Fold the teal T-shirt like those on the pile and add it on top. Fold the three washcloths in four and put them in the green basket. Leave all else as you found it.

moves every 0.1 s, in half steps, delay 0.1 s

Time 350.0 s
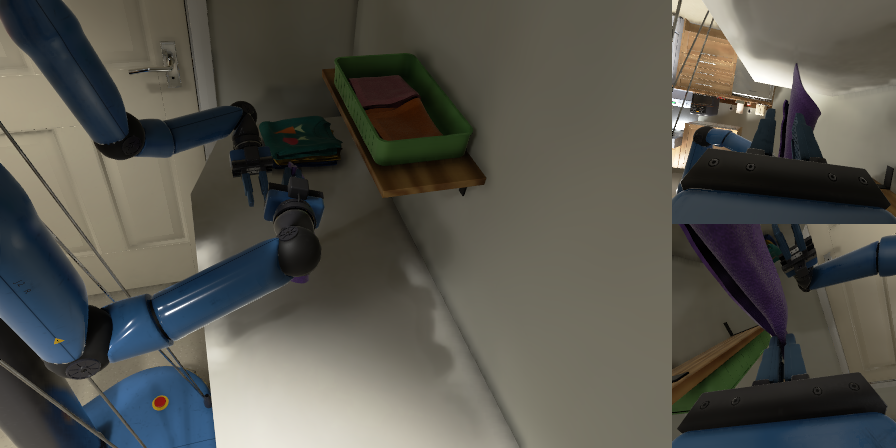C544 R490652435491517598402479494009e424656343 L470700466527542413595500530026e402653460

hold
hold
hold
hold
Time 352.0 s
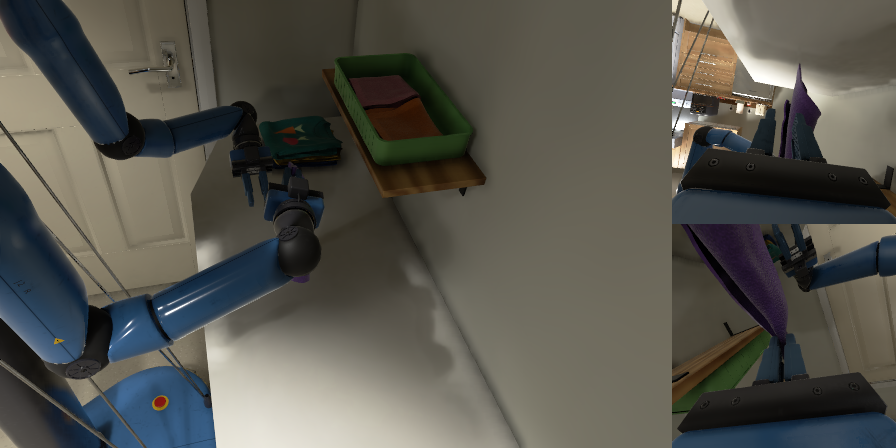C544 R490652435491517598402479494009e424656343 L470700466527542413595500530026e402653460

hold
hold
hold
hold
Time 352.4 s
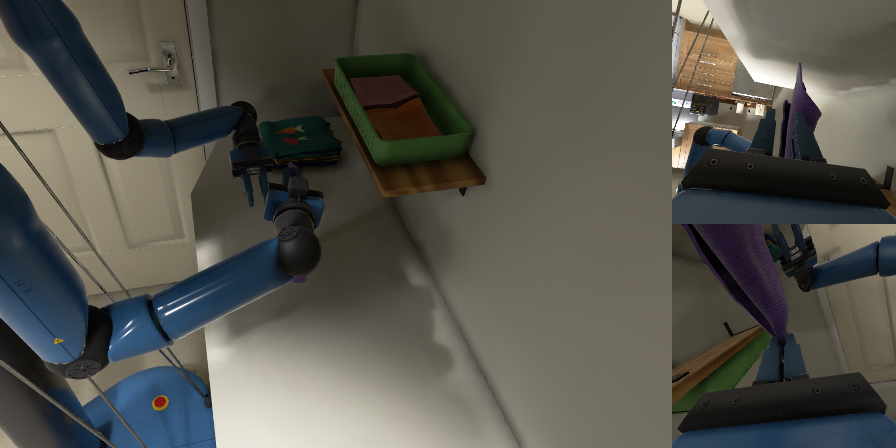C544 R490652435491517598402479494009e424656343 L470700466527542413595500530026e402653460

hold
hold
hold
hold
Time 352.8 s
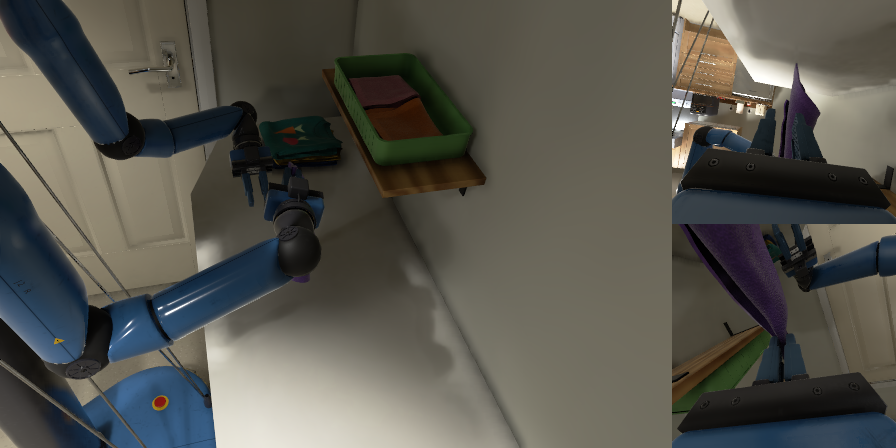C544 R490652435491517598402479494009e424656343 L470700466527542413595500530026e402653460

hold
hold
hold
hold
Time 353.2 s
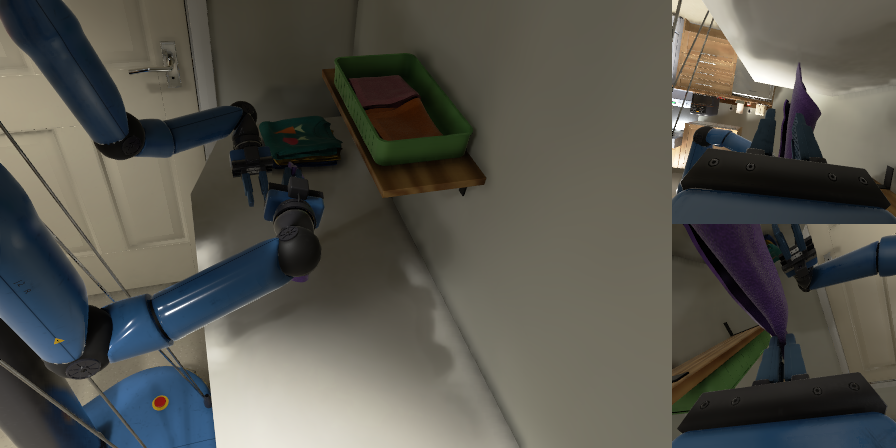C544 R490652435491517598402479494009e424656343 L470700466527542413595500530026e402653460

hold
hold
hold
hold
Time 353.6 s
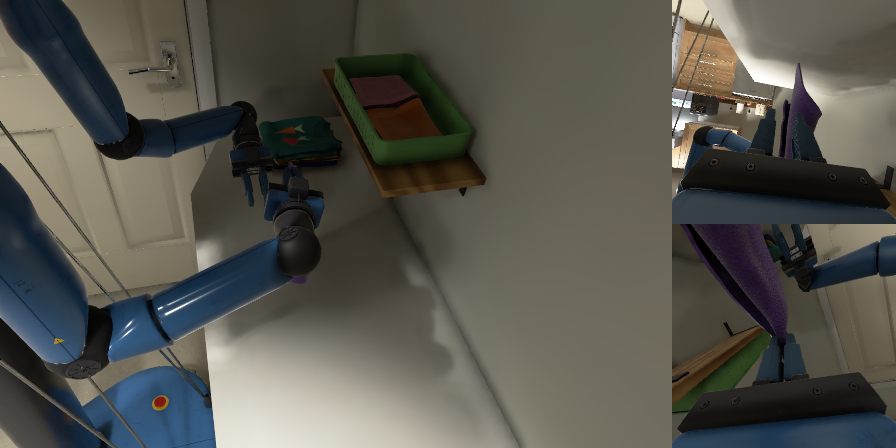C544 R490652435491517598402479494009e424656343 L470700466527542413595500530026e402653460

hold
hold
hold
hold
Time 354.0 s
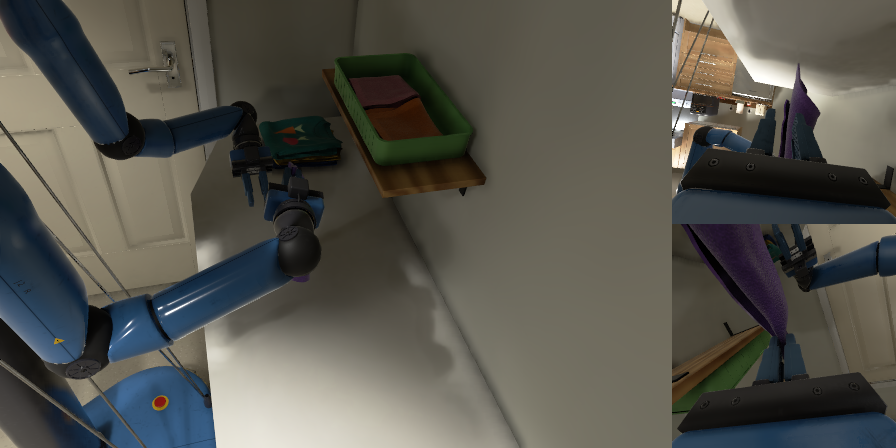C544 R490652435491517598402479494009e424656343 L470700466527542413595500530026e402653460

hold
hold
hold
hold
hold
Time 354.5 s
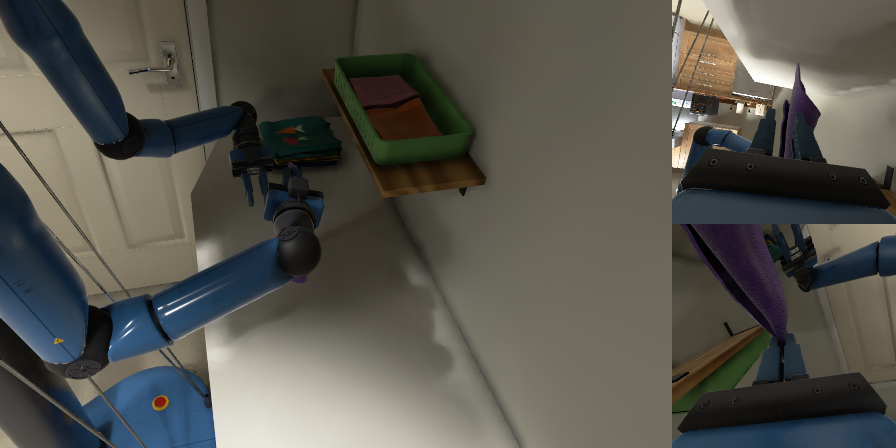C544 R490652435491517598402479494009e424656343 L470700466527542413595500530026e402653460

hold
hold
hold
hold
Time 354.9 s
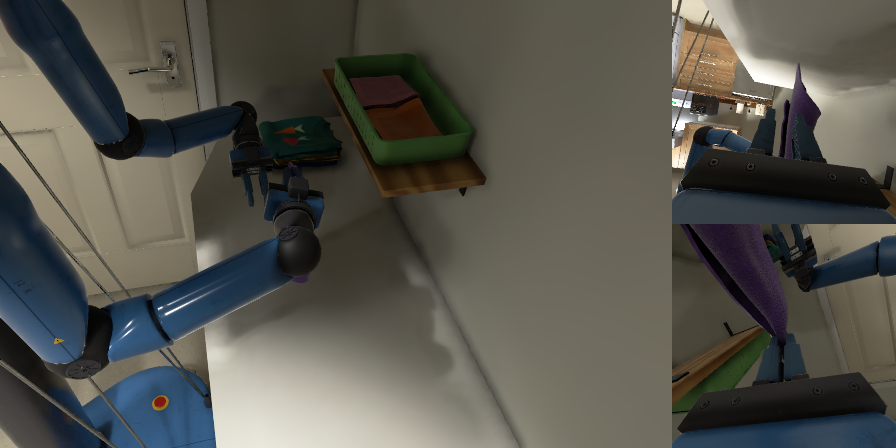C544 R490652435491517598402479494009e424656343 L470700466527542413595500530026e402653460

hold
hold
hold
hold
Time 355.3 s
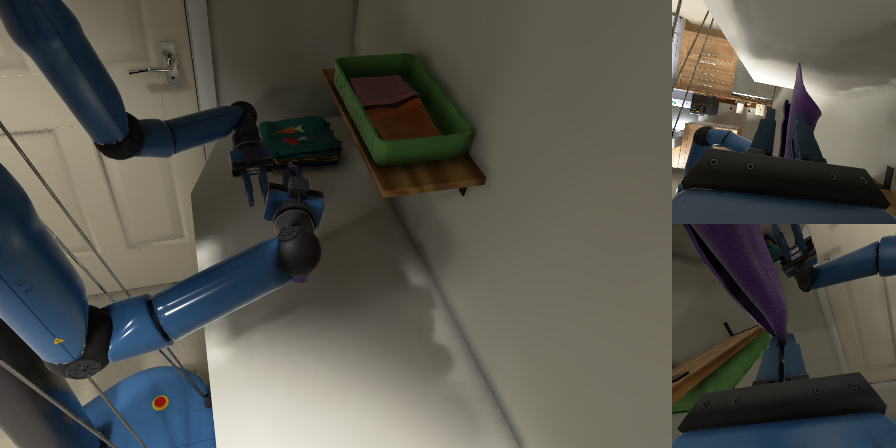C544 R490652435491517598402479494009e424656343 L470700466527542413595500530026e402653460

hold
hold
hold
hold
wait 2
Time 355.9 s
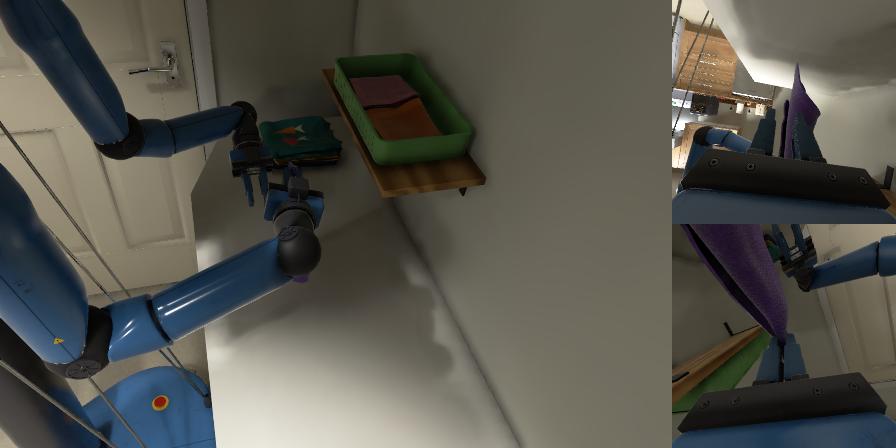C544 R490652435491517598402479494009e424656343 L470700466527542413595500530026e402653460

L500500490498496500500
L501502478494492498500
L502504464492488496500
L502502454490486496500
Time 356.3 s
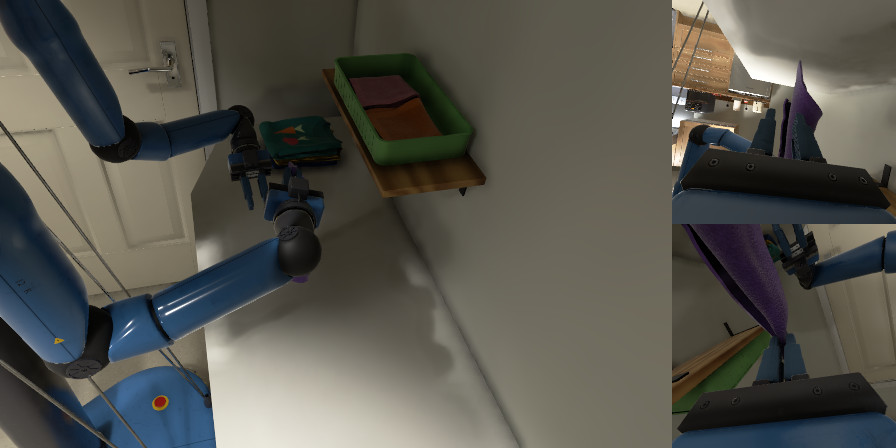C544 R490652435491517598402479494009e424656343 L470700461533538414594500535026e399655456

L502502450490484496500
L504504452490484494500
L506504454488484493500
L510504454488484495500
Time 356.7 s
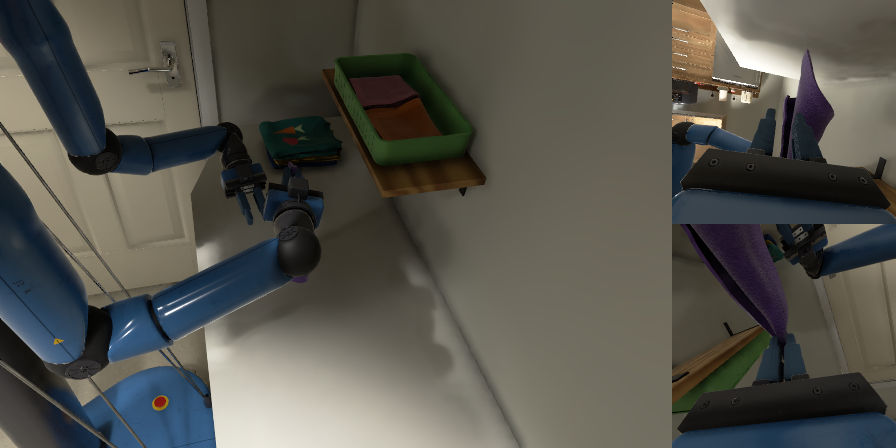C544 R490652435491517598402479494009e424656343 L471701451544530415589500546026e391656448

L514506455488484497500
L520506457490484498500
L524506457490484496500
L524506459490486496500
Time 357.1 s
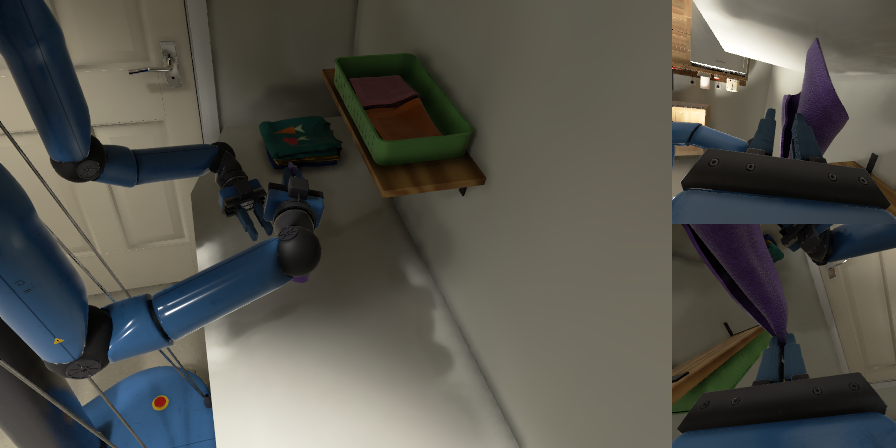C544 R490652435491517598402479494009e424656343 L475703441555522419582502557026e386656443

L519504469492490498500
L513502479494492498500
L507502488
L500500496498498500500
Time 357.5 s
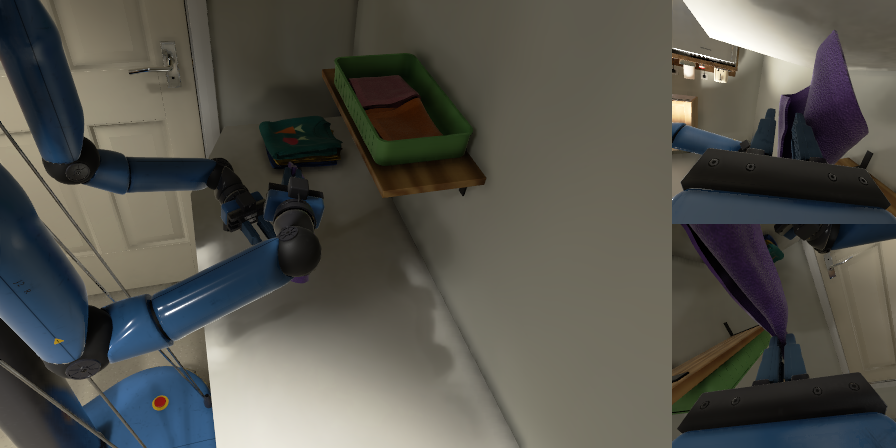C544 R490652435491517598402479494009e424656343 L478703435560517422579503561026e384656442

hold
L500500502
hold
L500500500
hold
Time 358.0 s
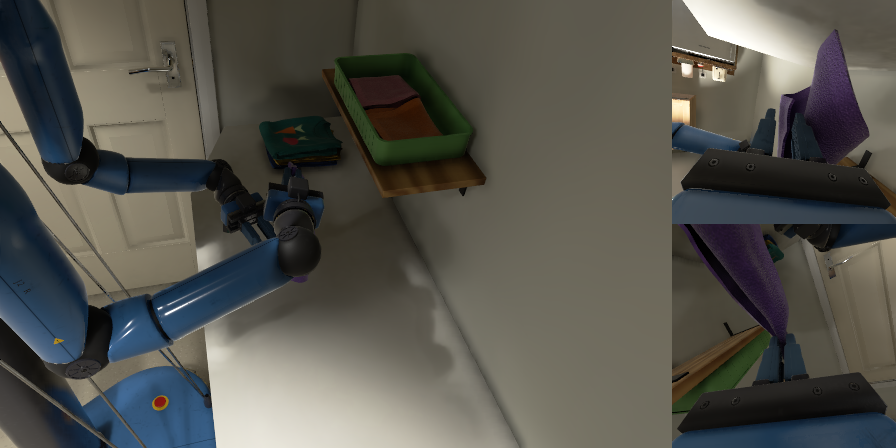C544 R490652435491517598402479494009e424656343 L478703435560517422579504562026e384656442

hold
hold
hold
hold
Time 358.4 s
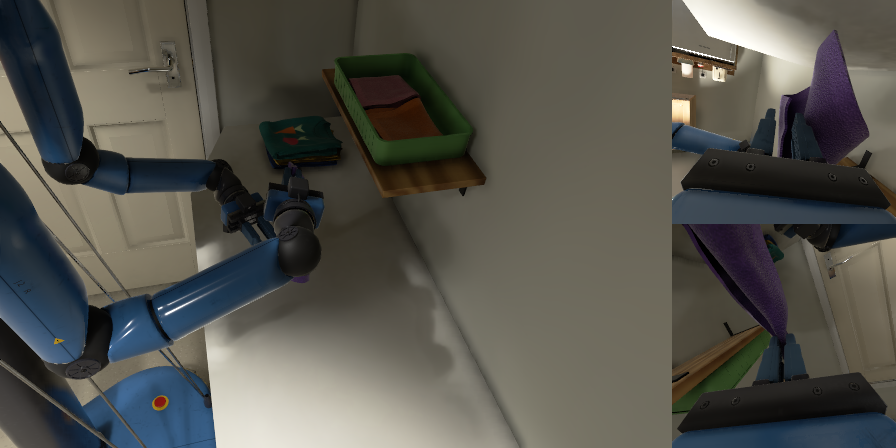C544 R490652435491517598402479494009e424656343 L478703435560517422579504562026e384656442

hold
hold
hold
hold
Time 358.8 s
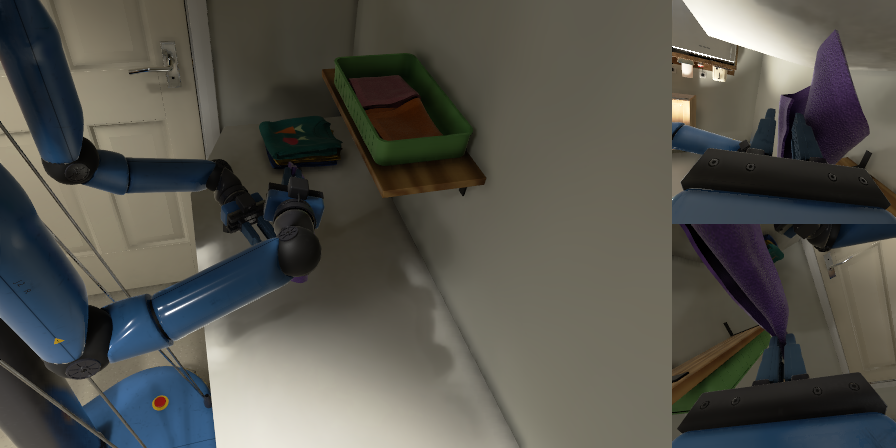C544 R490652435491517598402479494009e424656343 L478703435560517422579504562026e384656442

hold
hold
hold
hold
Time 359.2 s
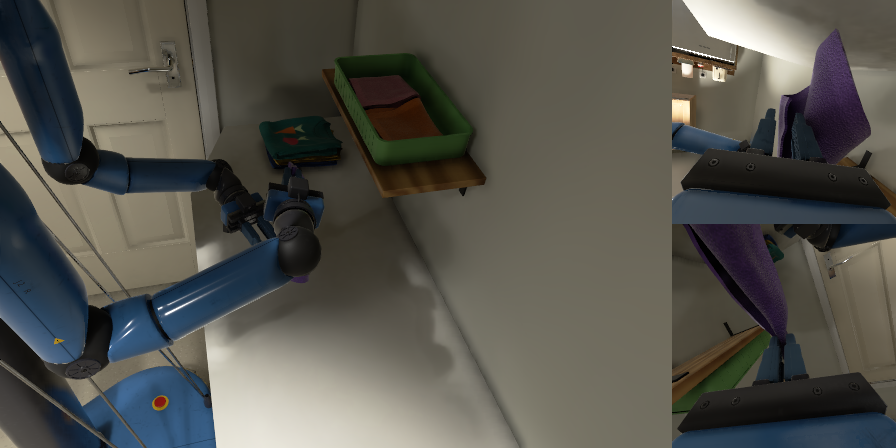C544 R490652435491517598402479494009e424656343 L478703435560517422579504562026e384656442

hold
hold
hold
hold
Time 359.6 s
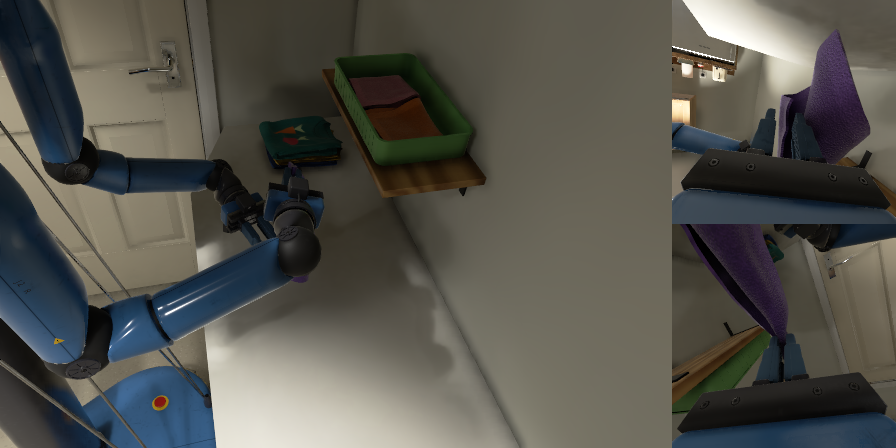C544 R490652435491517598402479494009e424656343 L478703435560517422579504562026e384656442

hold
L500500500500500500497
L504500496498500498500
L510500490496500496500
L515500485494500494500
L519502481494500492500
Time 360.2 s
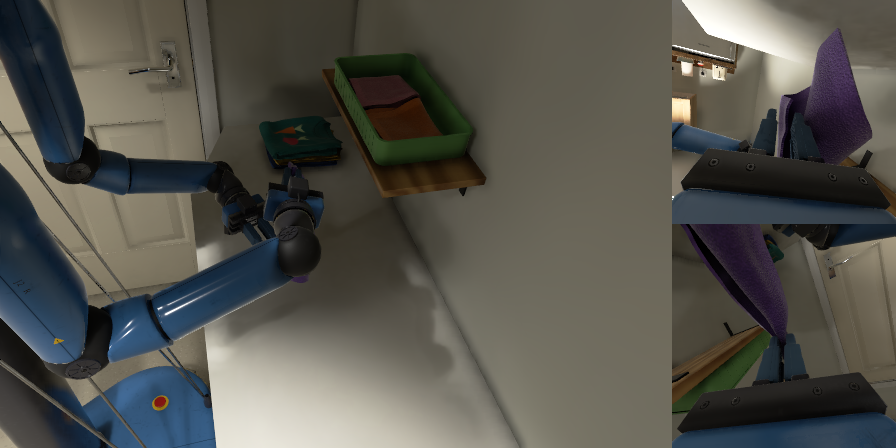C544 R490652435491517598402479494009e424656343 L480704434561514422579503562023e386656443

L519502479494500492500
L519500477494500492500
L519500477494502494500
L517500479496500496500
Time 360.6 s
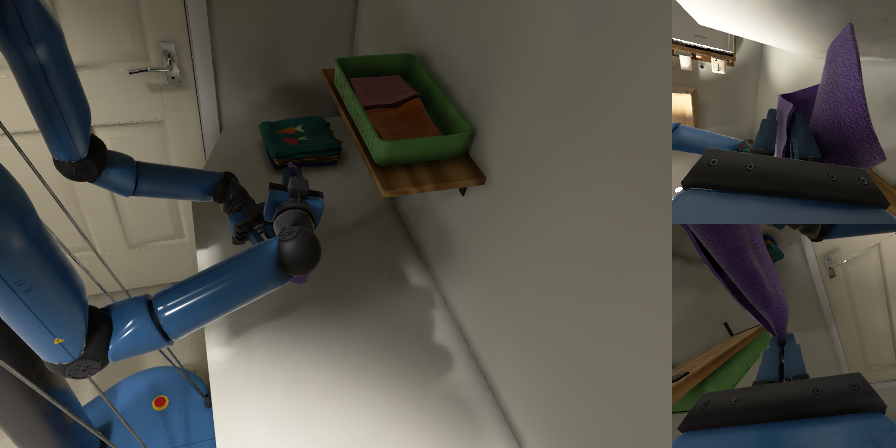C544 R490652435491517598402479494009e424656343 L484704429561507421579501561023e390656445

L513500483498500496500
L509502486
L504500492
hold
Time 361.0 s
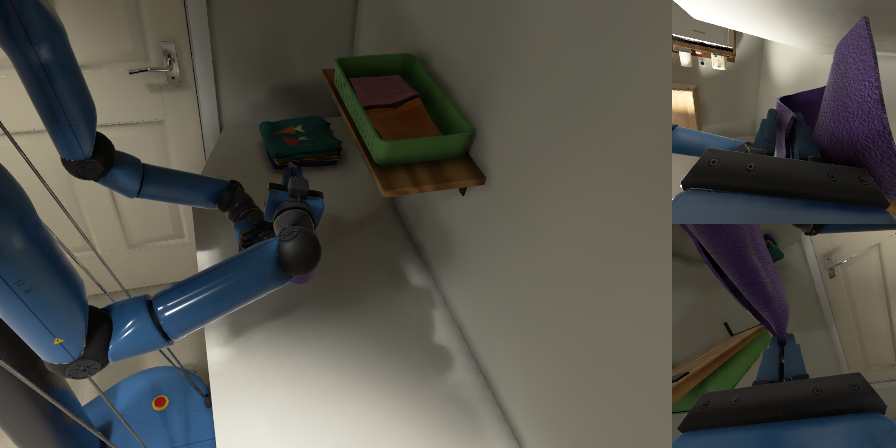C544 R490652435491517598402479494009e424656343 L487704425561504421579500561023e391656446

hold
hold
hold
hold
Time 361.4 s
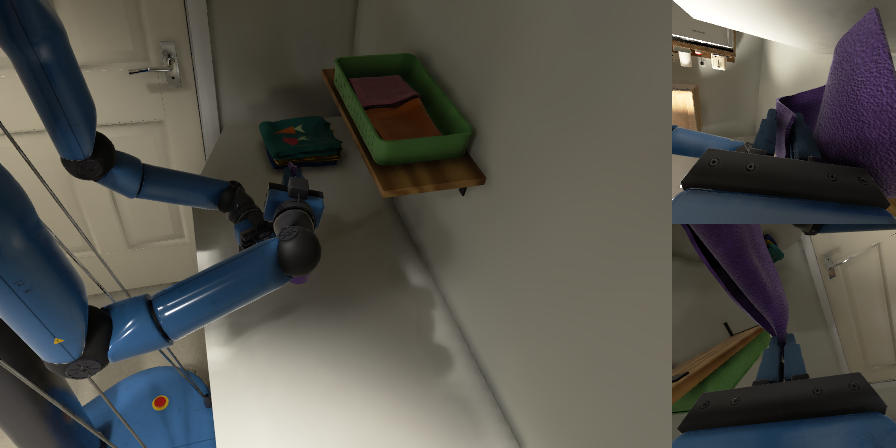C544 R490652435491517598402479494009e424656343 L487704425561504421579500561023e391656446

hold
hold
L500500500500500498490
hold
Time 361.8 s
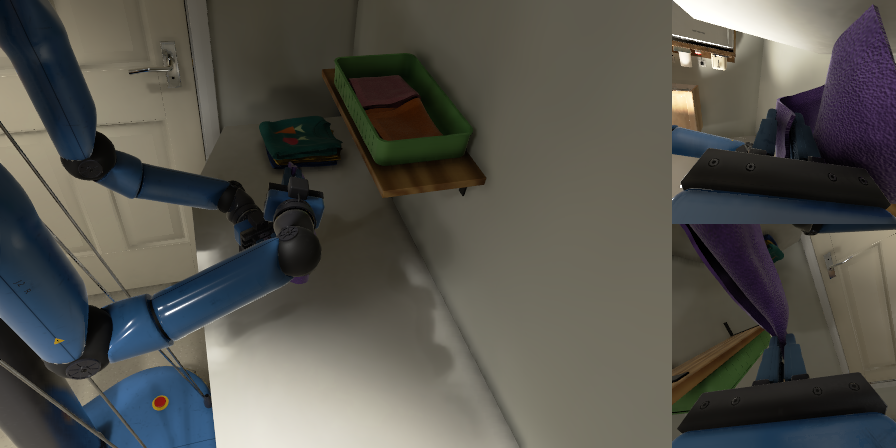C544 R490652435491517598402479494009e424656343 L487704425561504421579500561023e391656446

hold
hold
hold
hold
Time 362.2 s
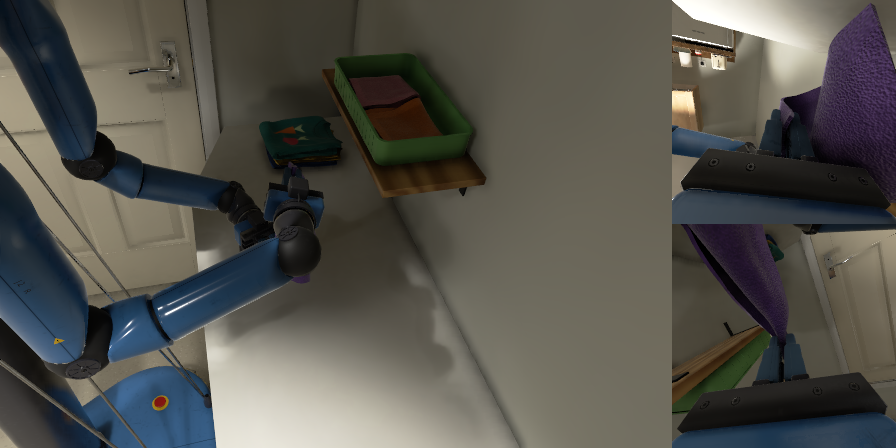C544 R490652435491517598402479494009e424656343 L487704425561504421579499561013e392656446

L500498500500500502494
L500498500500500500494
hold
L500500500
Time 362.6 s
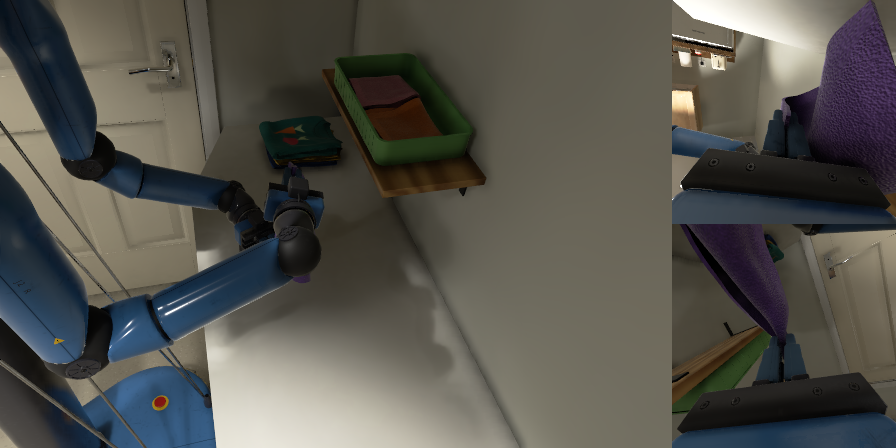C544 R490652435491517598402479494009e424656343 L487704425561504421579499561007e391656446

hold
hold
hold
hold
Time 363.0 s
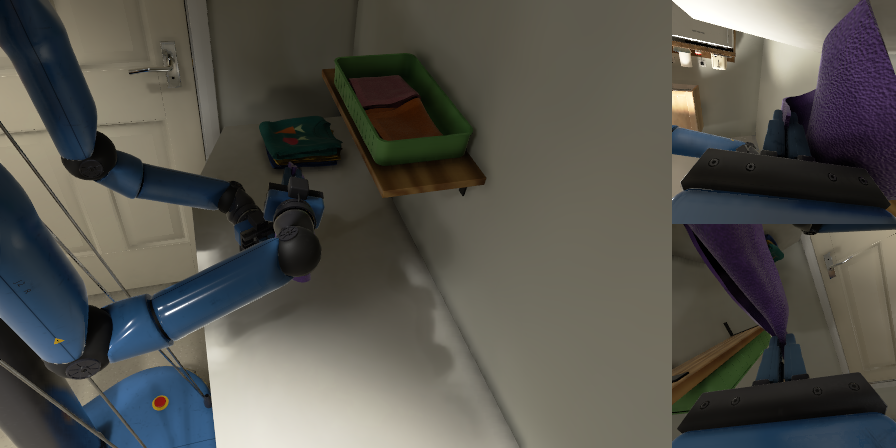C544 R490652435491517598402479494009e424656343 L487704425561504421579499561007e392656446

hold
hold
hold
hold
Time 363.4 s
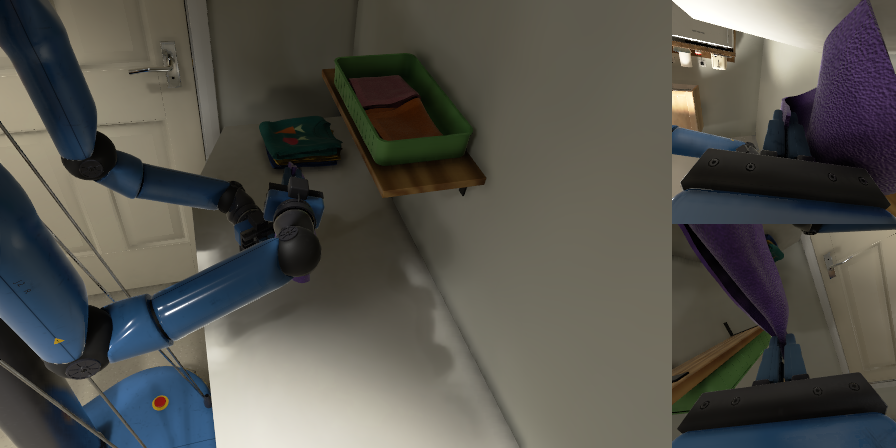C544 R490652435491517598402479494009e424656343 L487704425561504421579499561007e392656446

hold
hold
hold
hold
